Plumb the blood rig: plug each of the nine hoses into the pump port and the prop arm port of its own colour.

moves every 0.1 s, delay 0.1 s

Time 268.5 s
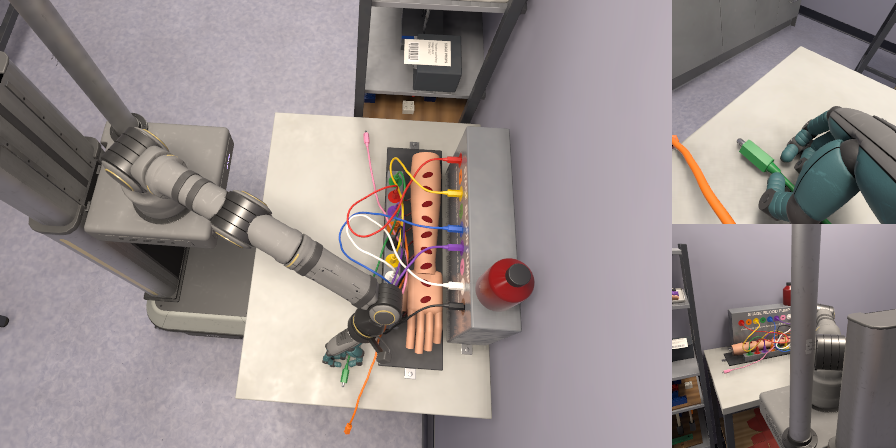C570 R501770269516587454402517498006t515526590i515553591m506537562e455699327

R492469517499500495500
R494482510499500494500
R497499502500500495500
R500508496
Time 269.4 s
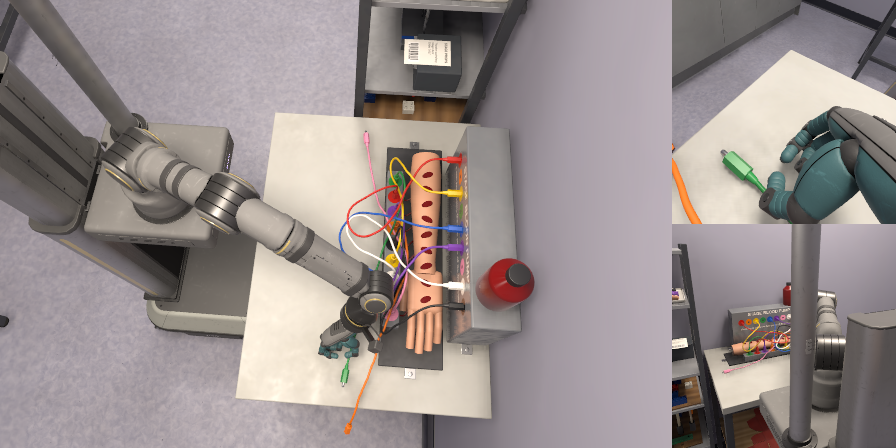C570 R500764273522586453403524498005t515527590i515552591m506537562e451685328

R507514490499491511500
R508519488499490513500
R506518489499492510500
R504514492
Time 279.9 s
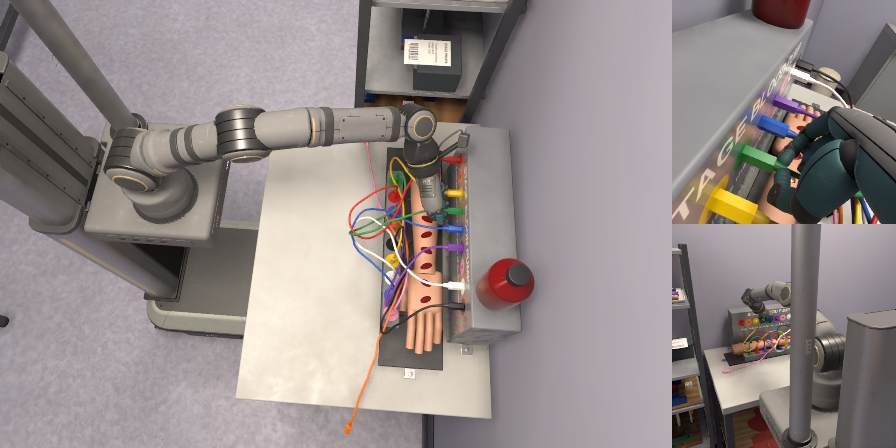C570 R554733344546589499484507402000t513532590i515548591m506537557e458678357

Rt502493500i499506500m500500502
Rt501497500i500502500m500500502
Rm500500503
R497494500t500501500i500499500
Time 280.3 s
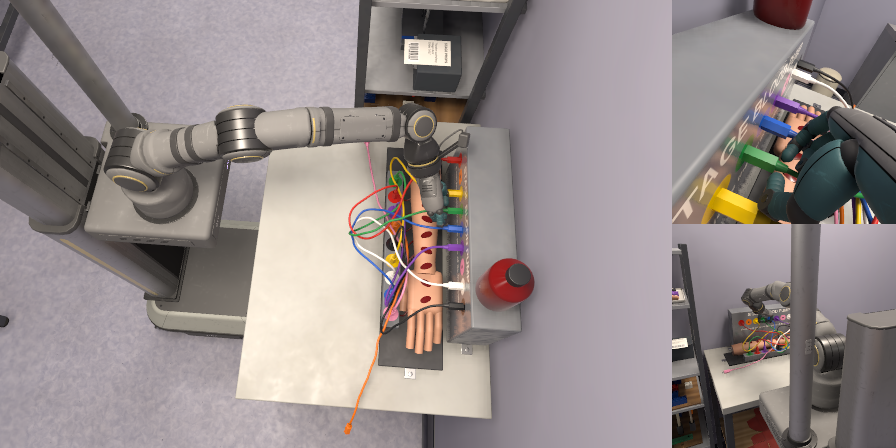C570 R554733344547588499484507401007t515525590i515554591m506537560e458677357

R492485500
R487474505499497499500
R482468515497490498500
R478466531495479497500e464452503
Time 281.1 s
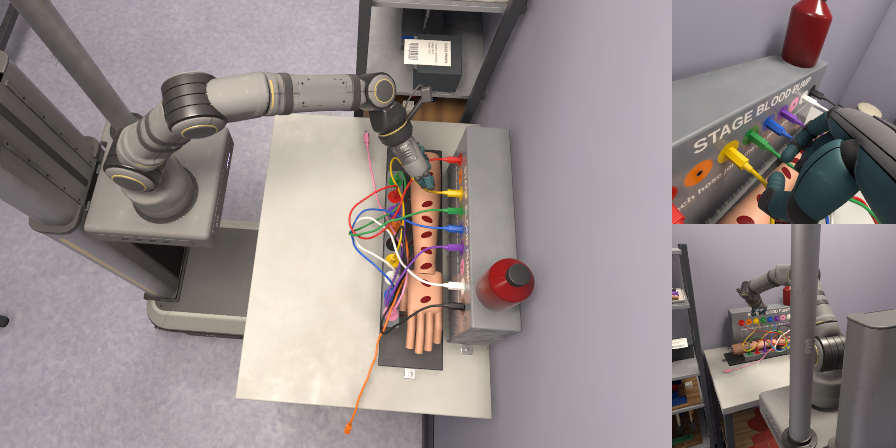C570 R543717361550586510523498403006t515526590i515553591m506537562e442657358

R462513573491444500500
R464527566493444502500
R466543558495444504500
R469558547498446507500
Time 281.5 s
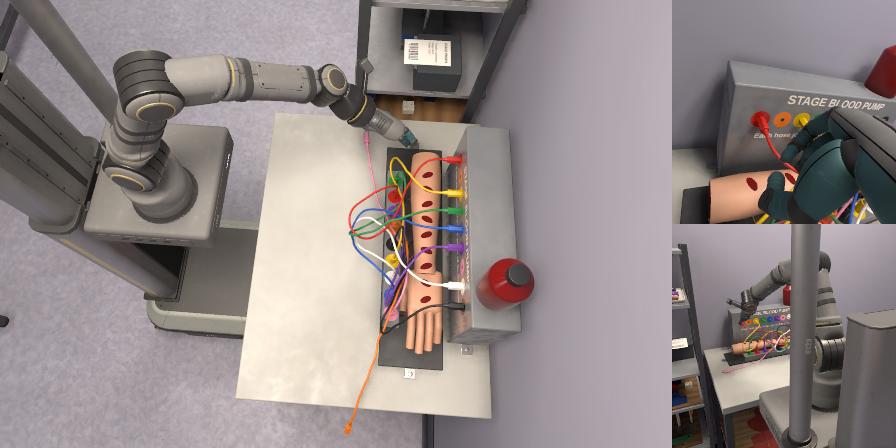C570 R530722385538588529576488436006t515526590i515553591m506537562e428648360

R472570535502450511500
R476576522504456515500
R482577510506464517500
R487570505505474514500
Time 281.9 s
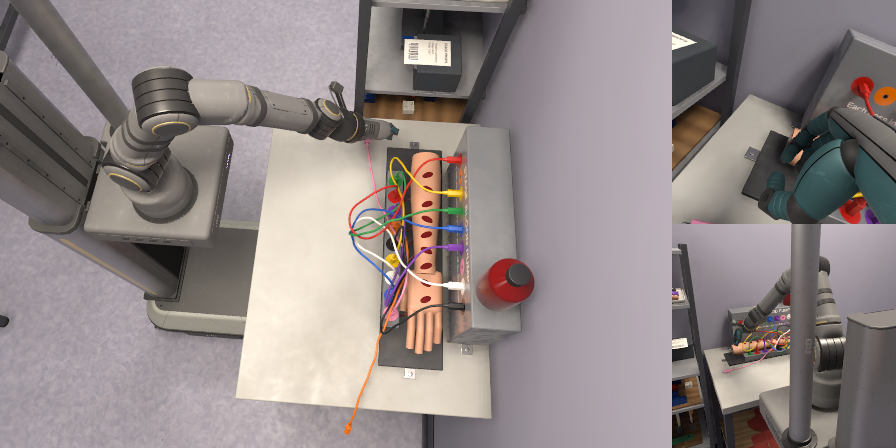C570 R520744398507590543599499486006t515526590i515553591m506537562e434652355

R491559507504485510500
R494541508
R497522507
hold
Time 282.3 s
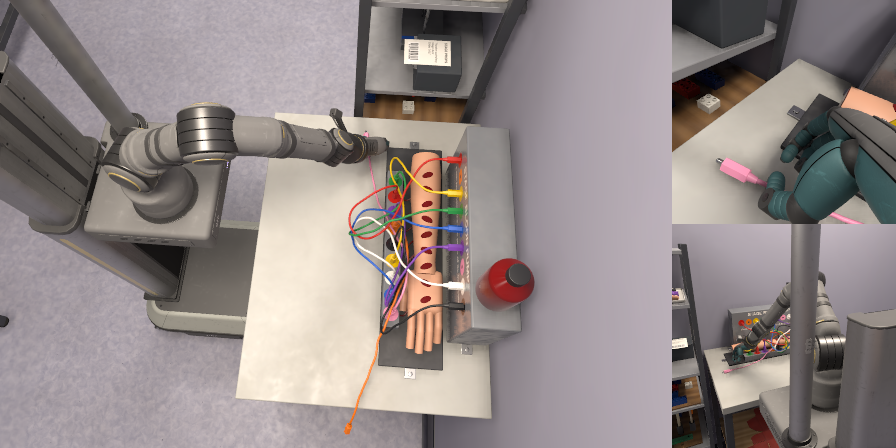C570 R517762400488588547599511505006t515526590i515553591m506537562e447663349

hold
hold
R500509504
R500517508
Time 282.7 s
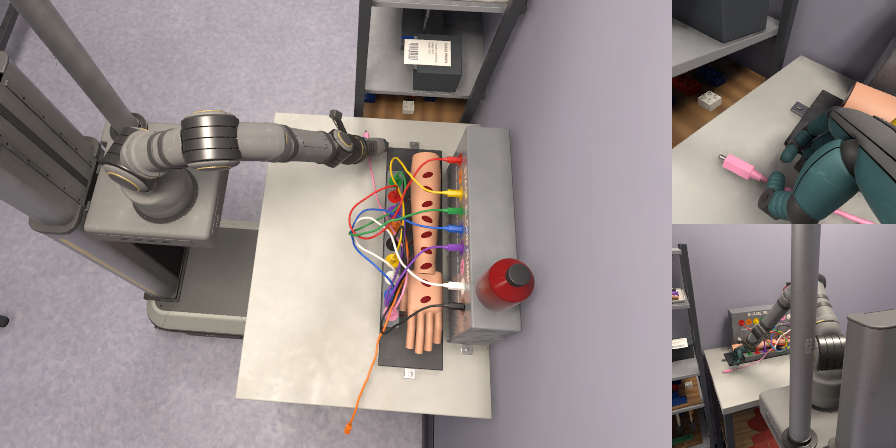C570 R517763401488588547599511505006t515526590i515553591m506537562e448666347

R499521510
R500517509
R499513507
R499510506
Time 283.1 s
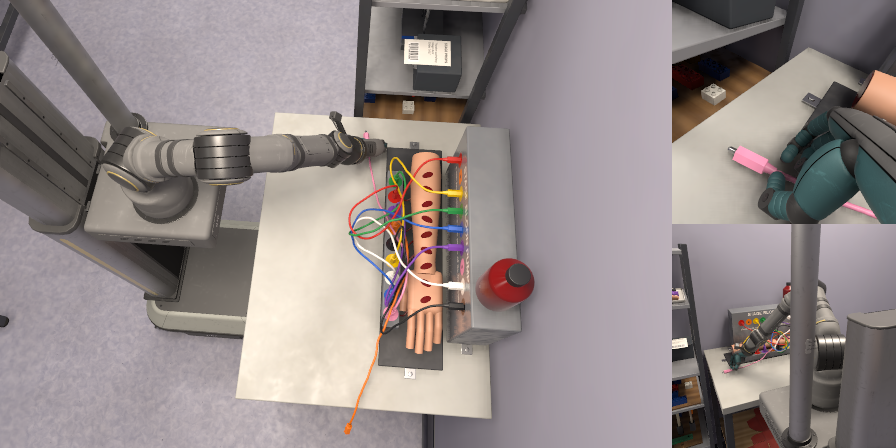C570 R516770404488588547599511504006t515526590i515553591m506537562e452672343

R499507504
hold
Ri500500501
Rt500500501
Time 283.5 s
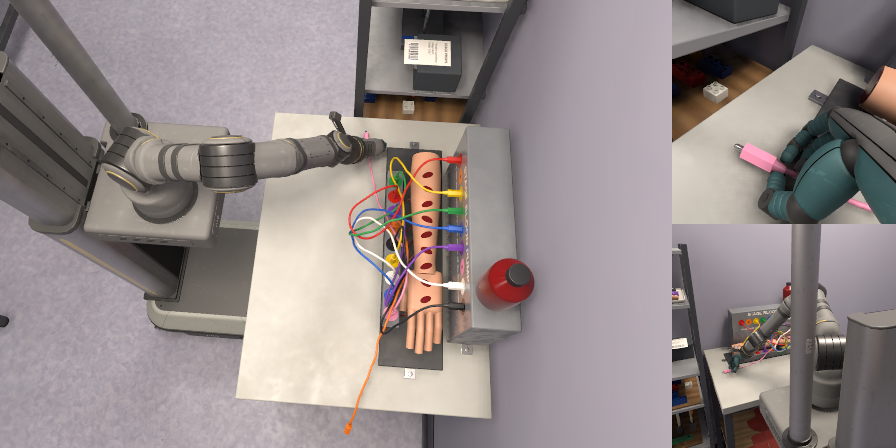C570 R516772405489588547599510504005t515526590i515552590m506537562e453675342

R499502500500499500500i500501502
hold
Ri499502502
Ri499502502
Rt500505499i500496501
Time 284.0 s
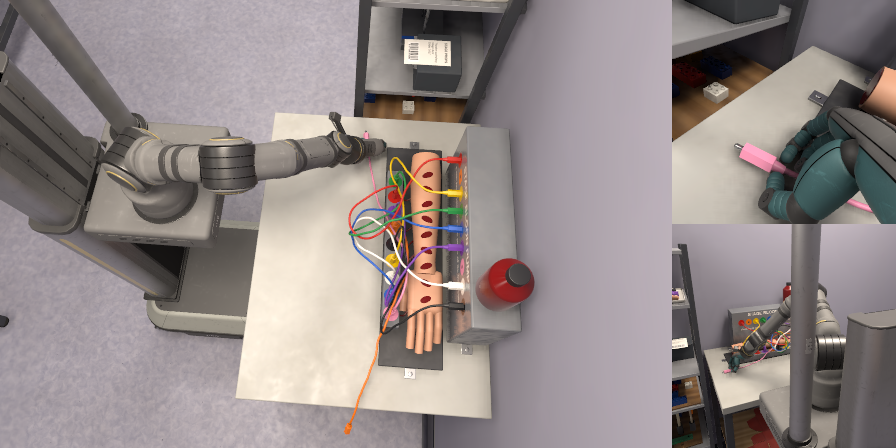C570 R516771405489588547599510505005t515526591i515551591m506537562e453675341

hold
hold
Rt499503500i500496501
Rt500500499i500499500
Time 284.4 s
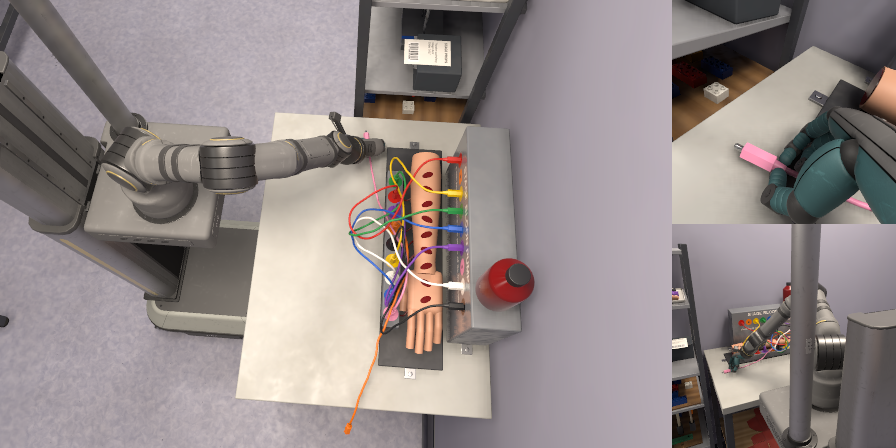C570 R516772405489588547599510505000t515530590i515548591m506537562e453675341

Rt500505497i501495497m500500498
Rt501510495i502491495m500500497
Rt501510495i502491495
R500493498500501501500m500500497
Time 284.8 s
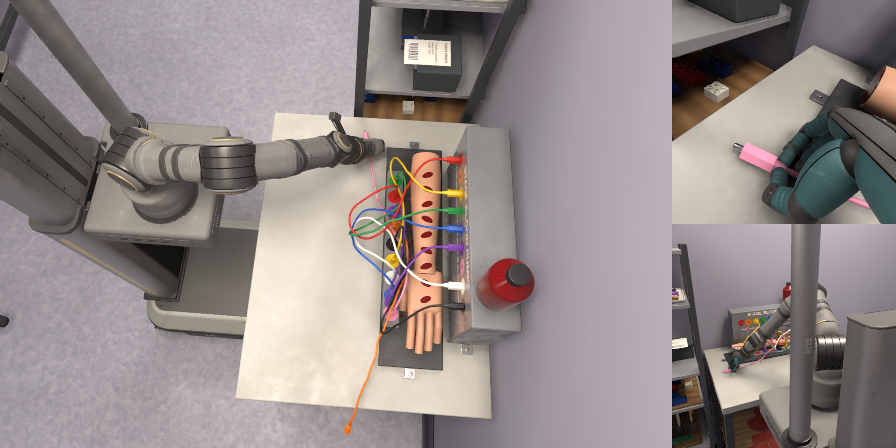C570 R516772405489588547599510505000t515531590i517546590m506537560e453675341

R501479493500503501500
R495467486497509501500t501508496i499493496m500500497
R482463476491517501500t501505498i499496498e465450521
R465468467483527503500t501504499i500497499m500500497e454446528
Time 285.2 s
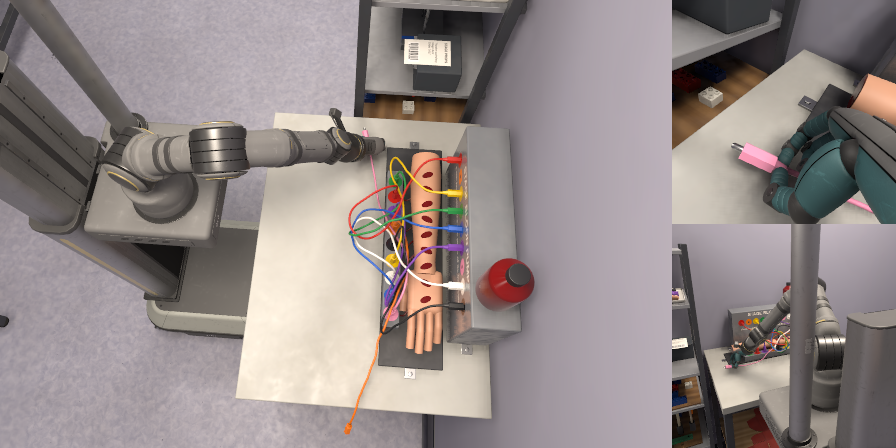C570 R516765403490588546599511500000t514531590i516546590m506537557e450669345

R449476459477535505500t501504498i501496498e449449533
R441482451473540508500t502506497i501494497m500500498
R439486445472542510500t502507497i501493497m500501498
R444488438474542512500t502508496i501492496
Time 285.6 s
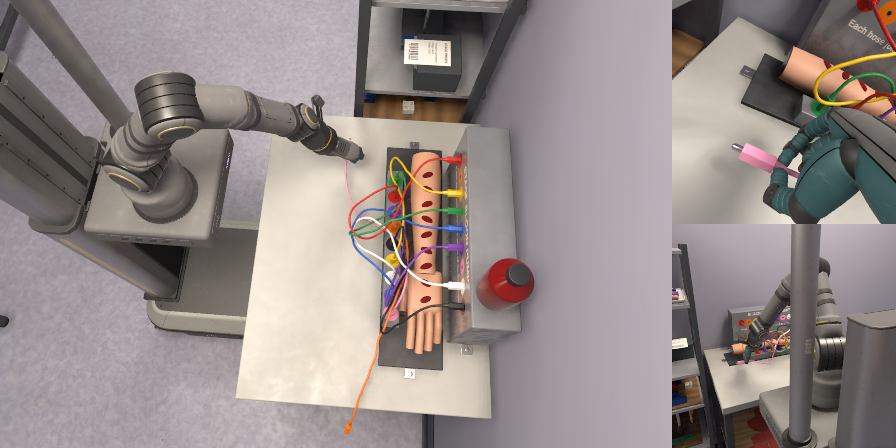C570 R501757389500597525591511459000t514531590i516546591m506537554e435653354

R451490433476540513500t501510495i501492495
R459490428478539513500t502511494i501491494
R465490425480537512500i502491495
R472488422482535510500
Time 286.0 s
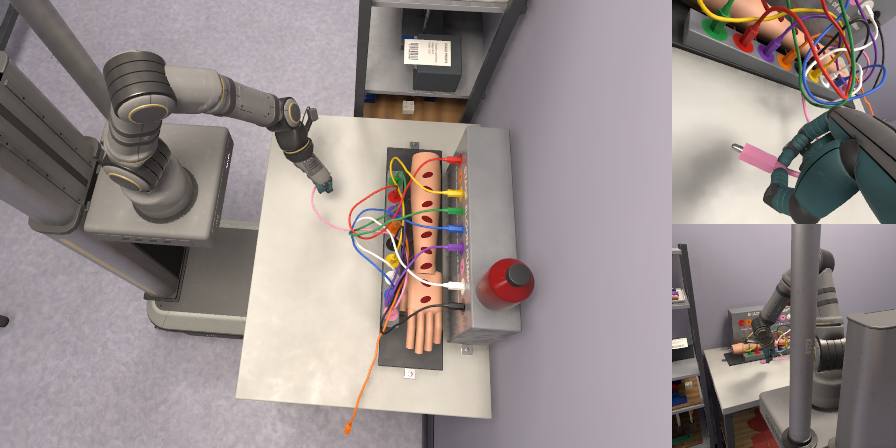C570 R485754366492600500562505422000t514531590i517545591m506538553e425647358

R481484421484533508500
R491479419486530505500
R501475420487528503500
R511470423489524499500
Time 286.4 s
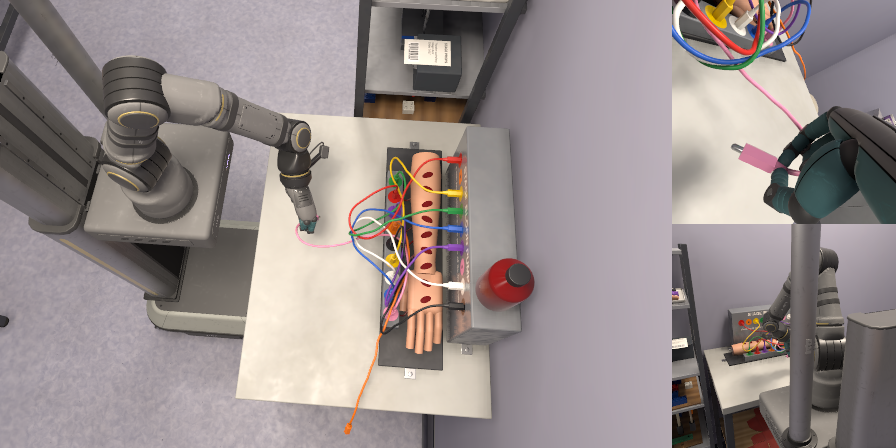C570 R478748340482598488529494405000t514531590i516545591m506538553e424647356

R522465428491521496500
R533459438494518492500
R544453451497515489500
R554451466500511485500
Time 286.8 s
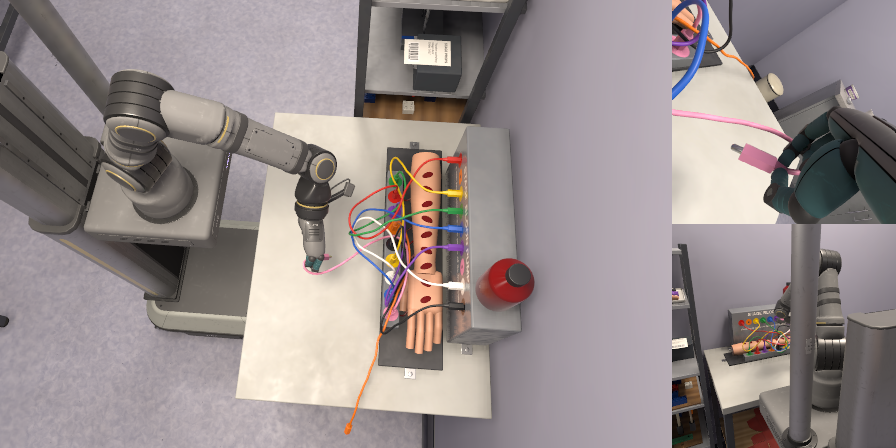C570 R485737317483597484505485401000t514531590i516545591m506538553e426648351

R562452477503508481500
R568459487506505478500
R573467496509503475500
R574479503512501473500
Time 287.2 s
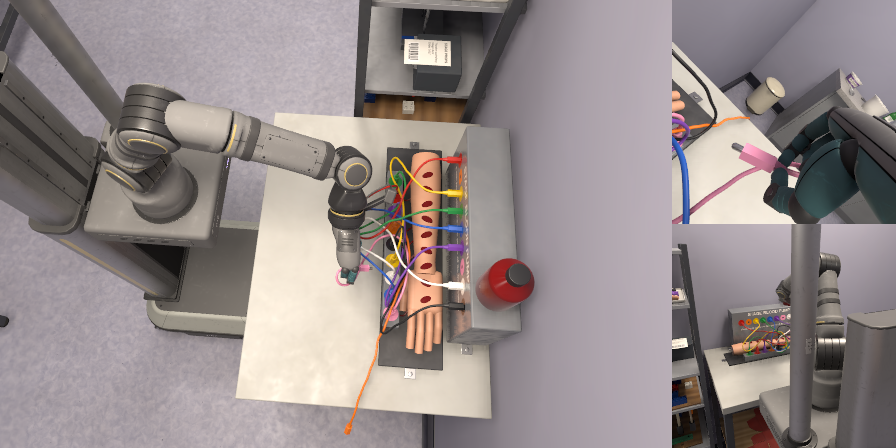C570 R506722310502599489492489401000t514531590i516545591m506538553e430651348

R572491508513500471500
R566505510514500472500
R559517510513500474500
R550525508512499479500
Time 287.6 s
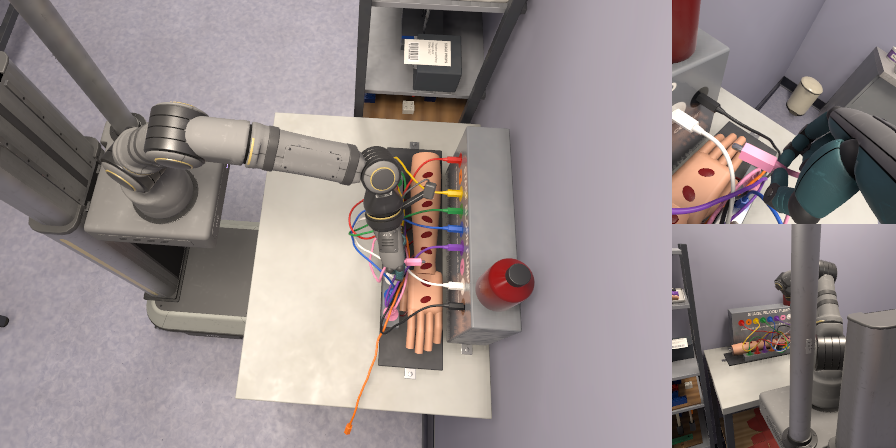C570 R530719312532595503490506401000t514531590i516545591m506538553e438657344

R539531506509499485500
R529533504505499491500
R522535502
R515529501
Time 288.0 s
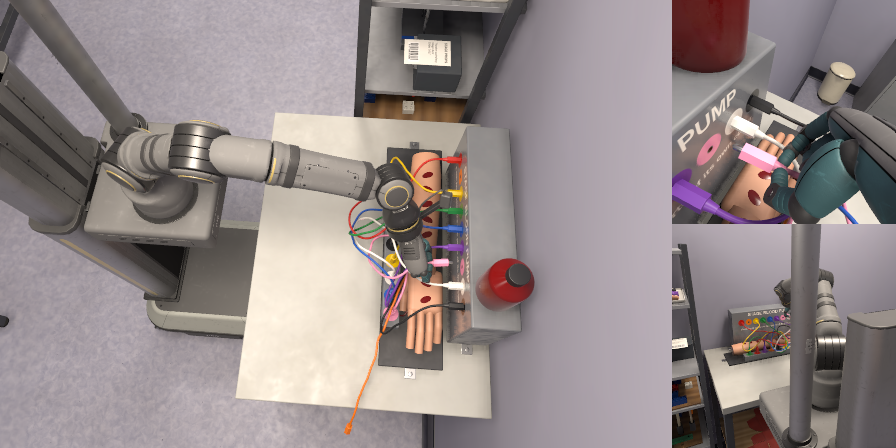C570 R544728314547588512492517402000t514531590i516545591m506538553e444664341

R508519500t501507497i501493497
R503508500500500499500i501494497
Rt501505498i501496498
Ri501495498
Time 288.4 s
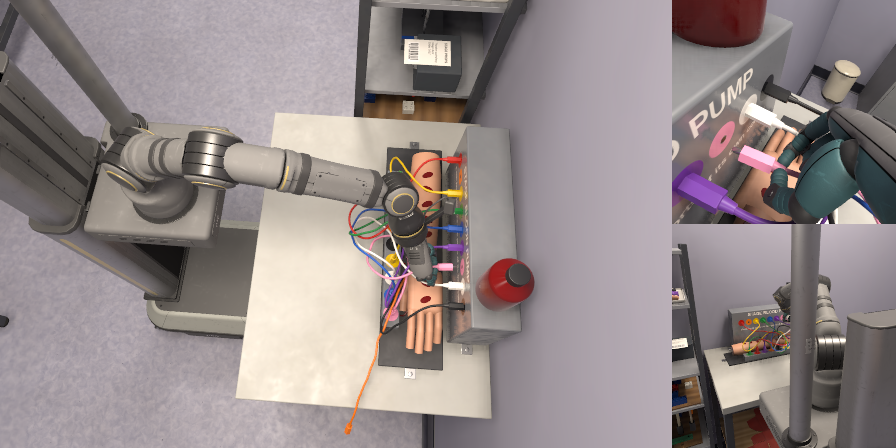C570 R546734314548587512493517402000t514531591i516546591m506538553e448669341

hold
hold
R502497499500499502500
R503495498501499505500
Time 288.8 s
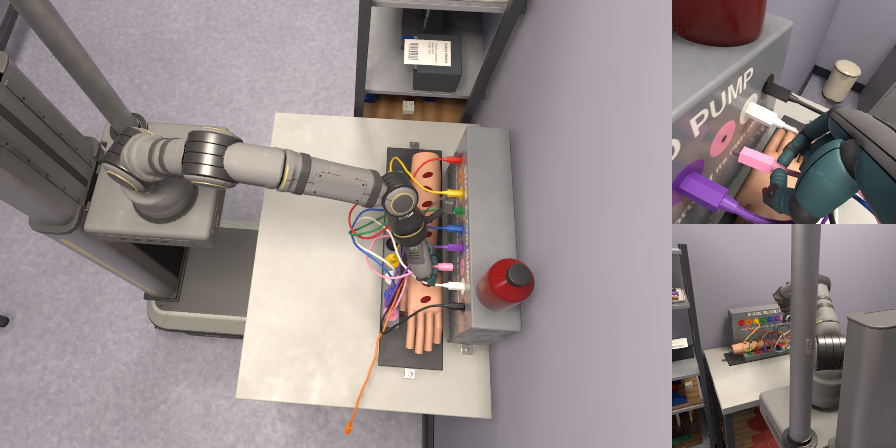C570 R547734314548587512493517402000t514531591i516546592m506538553e448669341

R504493497501499507500
R504493497501499507500
R504494498500499505500
R505496499
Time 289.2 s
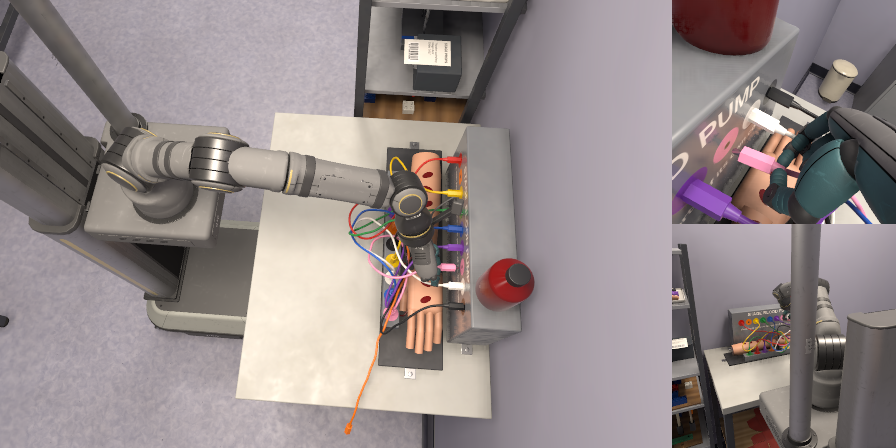C570 R548733313542590513493518402000t514531591i516546592m506538553e450672340

R505499500
R505500499
R504499499
R503500500t501506497i501494497
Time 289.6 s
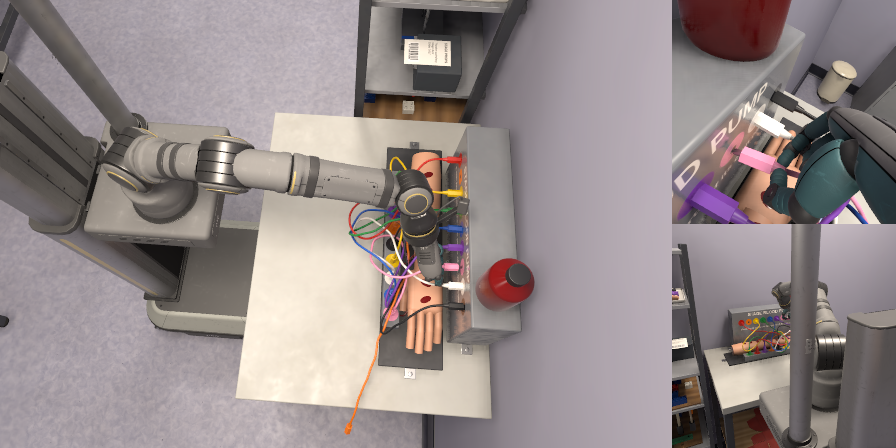C570 R549732313540591513493517402000t514531591i516546592m506538553e452674341

R504502502495500500500t502508496i501493496
R504505504490500500500t502509496i502492495
R504505504490500500500t502510495i502491494
R504503503493500500500t503511495i502490494
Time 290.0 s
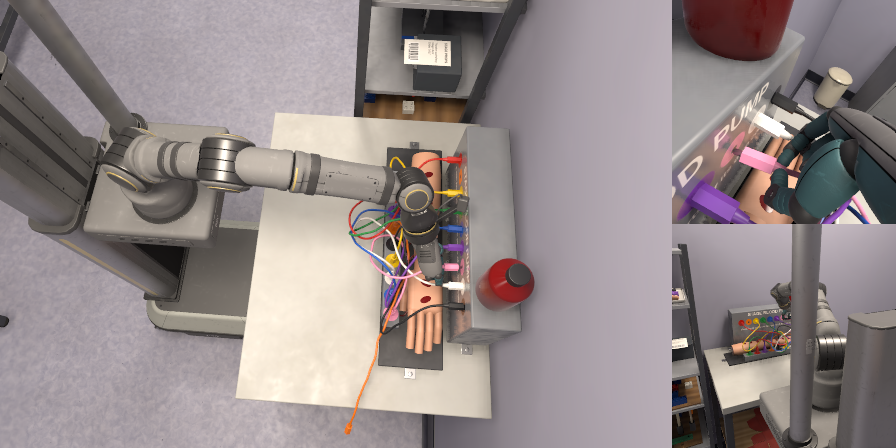C570 R549732313540591507492511401000t514531591i517546592m506538553e453675342

R504502503t502511494i500489493
hold
hold
hold
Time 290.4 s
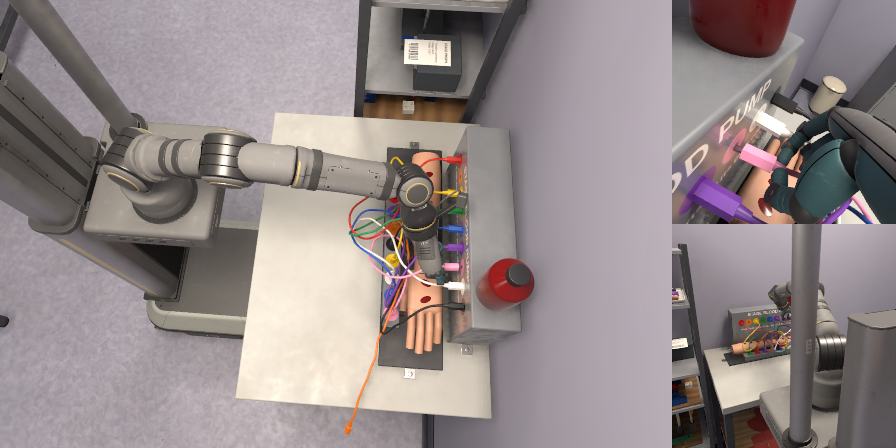C570 R549733313540592503492507401000t514532590i517546592m506538553e453675343

R506501502t503517489i502483488
R509501503t505524481i504477480
R511501504t505525481
R512500504
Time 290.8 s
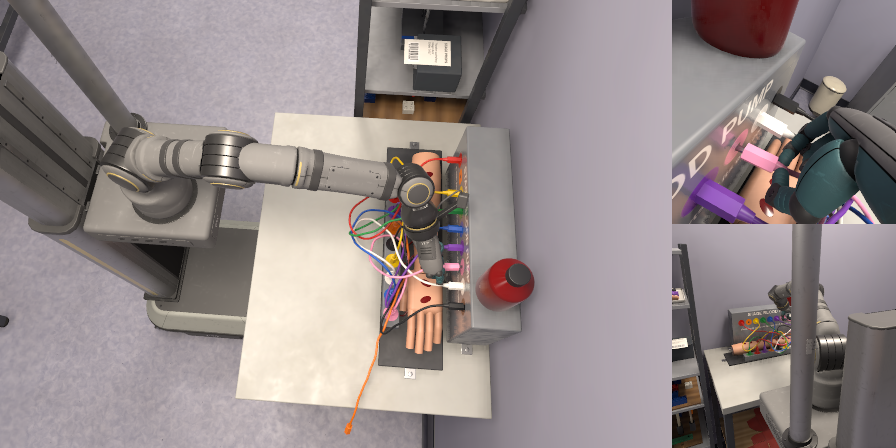C570 R550733313540592503492507401000t513532590i516546591m506538553e454675344

R513500504
R515499505
hold
hold
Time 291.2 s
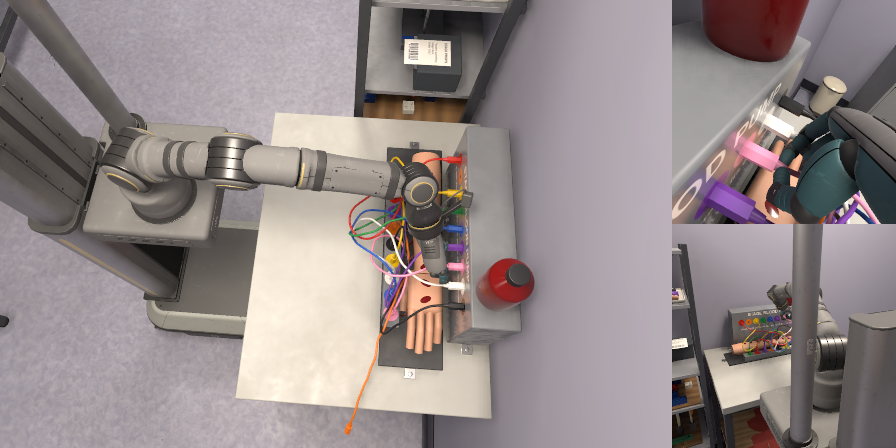C570 R551733314539592503491507401000t513533590i516546592m506538553e456678344

R508500502
R505500501
R503500501
R501500500
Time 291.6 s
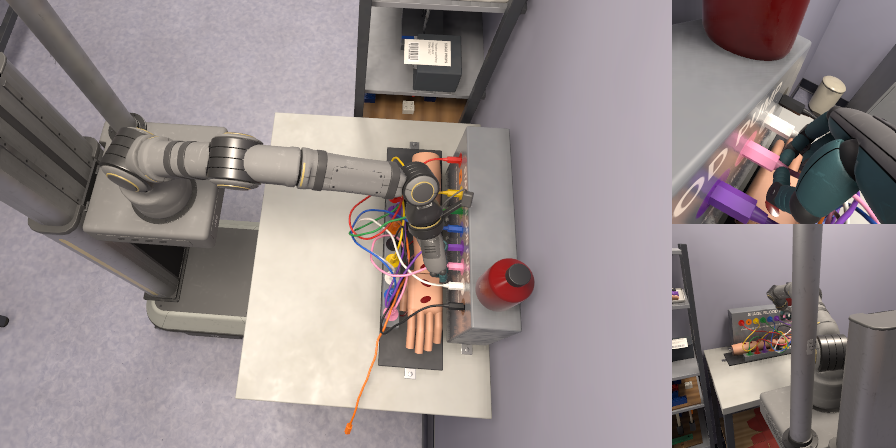C570 R551733314539592503491507401000t513533590i516546592m506538553e456679345

R500500500
hold
hold
hold
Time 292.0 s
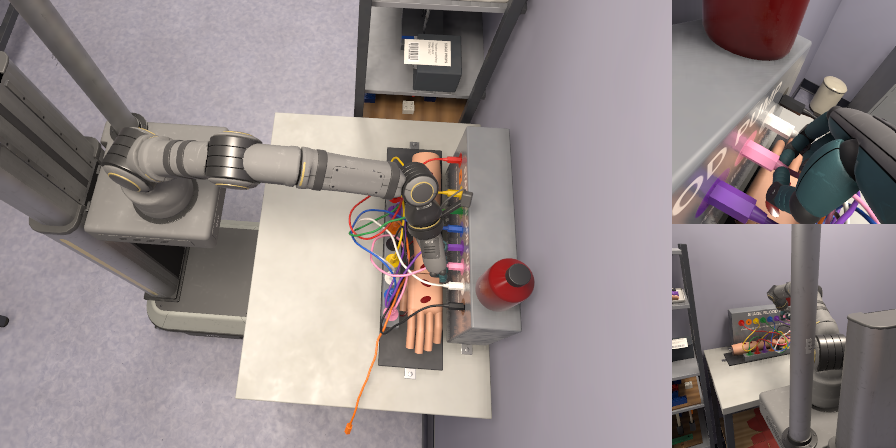C570 R551733314540592503492507401000t513533590i516546592m506538553e455677344

Ri506477480
Rt504517487i504482486m500499502
Rt502505496i501495496m500500505
Rt502495500i500505499m499499509
Rt501493501i499507500
Rt501493501i499506500
Ri499504501
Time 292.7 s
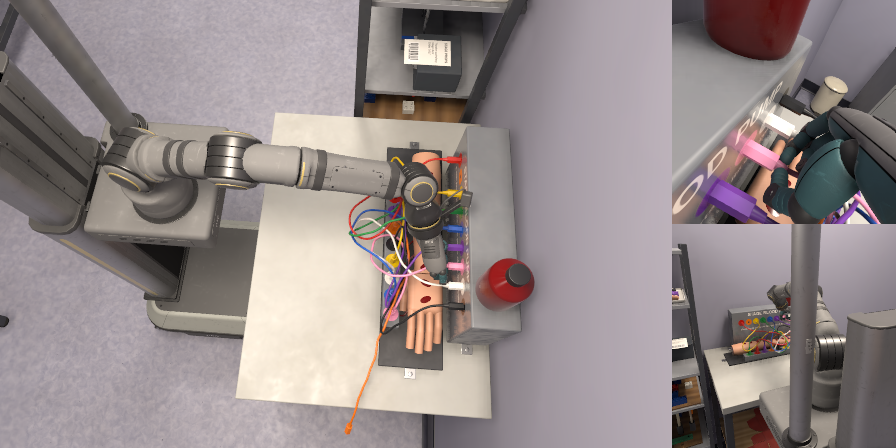C570 R551733314540592503492507401001t514530590i515550591m505537561e455677344

Rt500499500i500501500
R499498500i500499500
R496490500
R490480499501499500500
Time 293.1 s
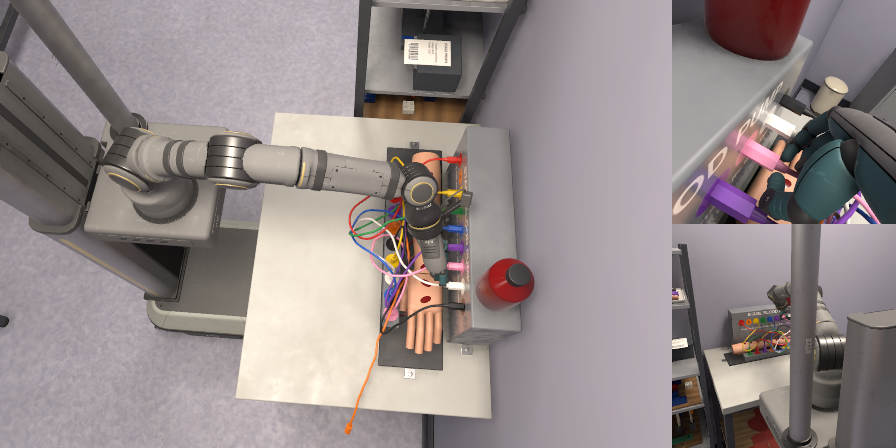C570 R551733314540592504493507401006t515526590i515553591m505537562e455677344

R480471496504496500500
R469468495508492499500
R453467492514489497500
R438469491519489495500
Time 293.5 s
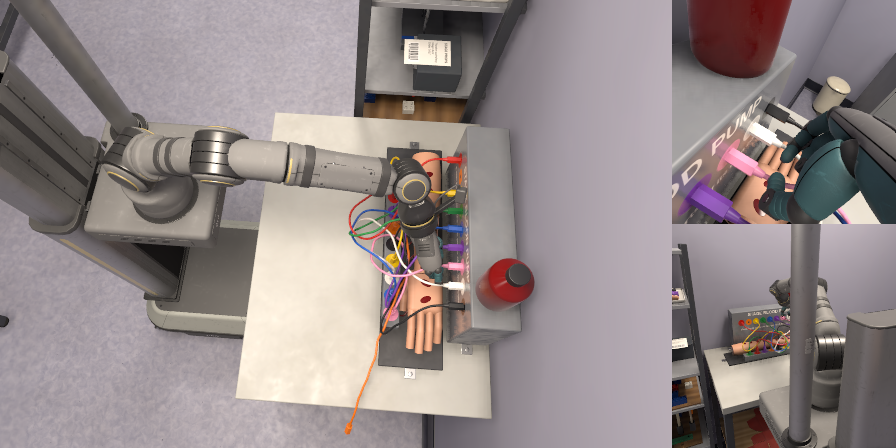C570 R546726314540591508496510401006t514526590i515553591m505537562e449669342

R424477489520498491500
R418487490518510488500
R417499491513526483500
R423506492508538480500
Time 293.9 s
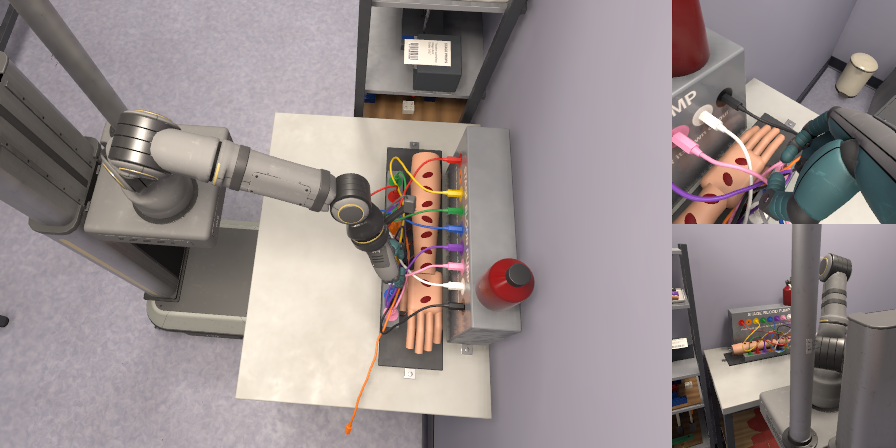C570 R524717311547583528503530405006t514526590i515553591m505537562e425651339

R438512494503544480500
R456514497498545482500
R472516500495546485500
R481517500491550487500
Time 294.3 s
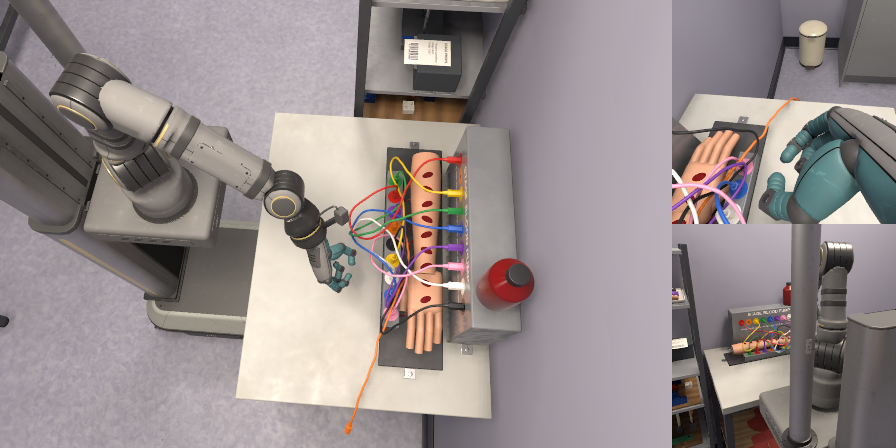C570 R503719309572569505470538413006t514526590i515553591m505537562e410643354

R485518500488554490500
R487519500486556494500
R488520499489557499500
R487522499495558504500
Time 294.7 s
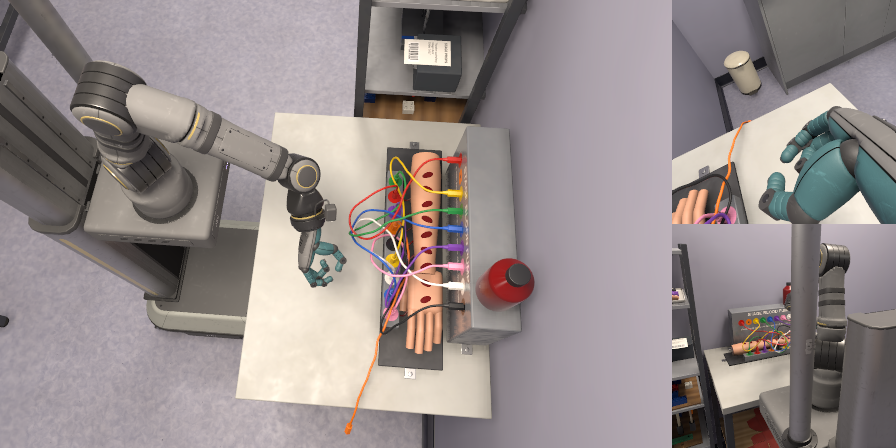C570 R496725307568558455430536439006t514526590i515553591m505537562e419646351

R486525497505557508500
R487528495518553509500
R490530491531545505500
R495531488542536498500e507530458
